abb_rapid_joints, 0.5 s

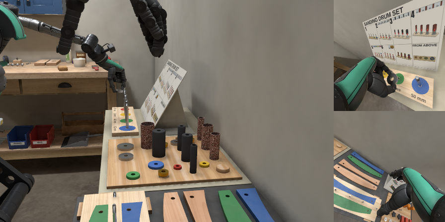R joints 108 88 -66 113 -91 91 -155, 417 -384 414, 0 0 -100, 100 0 0, 96, tips 15 -12 123, 21 106 124, 4 106 125, -13 107 122, -28 104 102. L joints 56 111 -68 117 62 -47 74, 394 535 166, 10 -10 -99, -70 -71 0, 18, tips 15 -24 124, 15 -69 125, 6 -45 66, -10 -42 58, -21 -41 53. Torso joints 289. Base. Camera 439 -808 445, 12 95 -27, 99 -12 1
T_ROB_R: MoveAbsJ [108.0,87.8,-66.0,113.1,-90.7,90.7,-154.9], vmax, fine, tool0;
T_ROB_R: g_MoveTo 96.0;
T_ROB_R: Set_thumb [15.0,-12.0,123.1];
T_ROB_R: Set_index [21.1,105.6,124.2];
T_ROB_R: Set_middle [4.0,106.2,125.3];
T_ROB_R: Set_ring [-12.5,106.7,121.6];
T_ROB_R: Set_little [-28.1,104.4,102.2];
T_ROB_L: MoveAbsJ [56.4,111.1,-68.0,116.9,61.6,-47.1,73.6], vmax, fine, tool0;
T_ROB_L: g_MoveTo 17.9;
T_ROB_L: Set_thumb [14.7,-24.2,124.3];
T_ROB_L: Set_index [15.4,-69.5,125.5];
T_ROB_L: Set_middle [6.2,-44.6,65.9];
T_ROB_L: Set_ring [-10.3,-41.8,58.3];
T_ROB_L: Set_little [-21.5,-40.7,53.1];
Set_torso [288.7];
Set_base [0.0,0.0,0.0];

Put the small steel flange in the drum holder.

T_ROB_R: Set_thumb [14.9,-11.9,123.1];
T_ROB_L: MoveAbsJ [55.2,103.2,-63.4,93.7,64.9,-53.8,72.6], vmax, fine, tool0;
T_ROB_L: g_MoveTo 2.3;
T_ROB_L: Set_thumb [15.7,-36.5,121.3];
T_ROB_L: Set_index [16.3,-57.1,122.4];
T_ROB_L: Set_middle [6.2,-44.6,64.0];
T_ROB_L: Set_ring [-10.3,-42.8,56.3];
T_ROB_L: Set_little [-21.5,-41.7,51.1];
Set_base [-0.1,-0.2,0.0];
